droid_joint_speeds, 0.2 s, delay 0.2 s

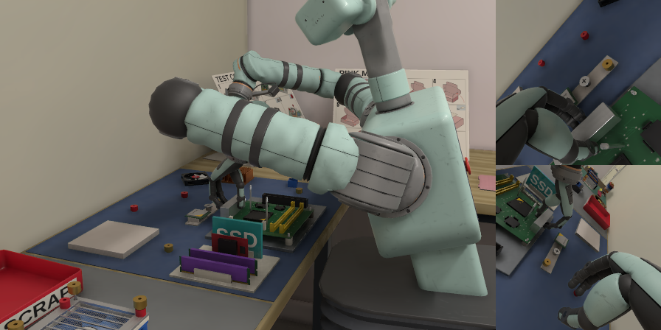R joints 66 90 -31 106 144 -85 -11, 508 -281 130, 0 0 -100, 34 94 0, 25, tips 12 20 104, 20 58 106, 5 58 106. L joints 122 31 -87 110 106 -94 133, 439 -72 43, -24 0 -97, -97 7 24, 20, tips 13 -21 105, 20 -53 106, 6 -54 105. Torso joints 115. Base. Camera 82 979 449, 28 -92 -27, -96 -29 0

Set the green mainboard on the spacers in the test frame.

[0.00, 0.00, 0.00, 0.00, 0.00, 0.00, 0.00, 0.68, 0.000, 0.000, 0.000, 0.000, 0.000, 0.000, 0.000, 0.000, 0.000, 0.00, 0.00, 0.00, 0.00, 0.00, 0.00, 0.00, 0.56, 0.000, 0.013, -0.003, 0.000, -0.017, 0.000, 0.000, -0.015, 0.000, 0.000, 0.000, 0.000, 0.00]
